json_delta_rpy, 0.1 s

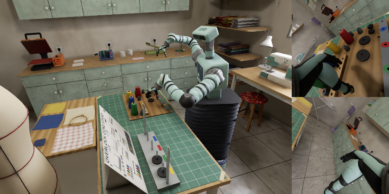R 400 -400 1141, 0 -1 -100, 91 -42 0, 81, tips 13 -10 103, 18 89 104, 3 90 105. L 498 138 950, 0 0 -100, -93 36 0, 66, tips 13 0 105, 20 -79 105, 5 -79 106. Base. Camera 488 1316 1607, 5 -88 -48, -100 -3 -4

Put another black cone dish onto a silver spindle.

{"left": {"position": {"x": 3.4, "y": -22.0, "z": -4.8}, "rotation": {"roll": 0.2, "pitch": -0.1, "yaw": -1.1}, "grip": 0.81}}
